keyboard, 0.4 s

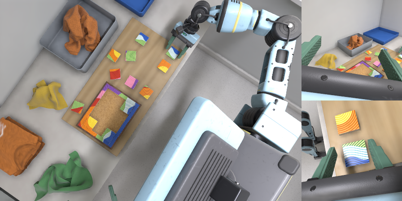R 114 939 290, -42 73 -54, -78 1 63, 60. L -168 594 -236, -29 7 95, 93 25 27, 110. Base. Camera 993, 1 100 6, 100 -1 0

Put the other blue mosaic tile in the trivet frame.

R> a2 f12 w1
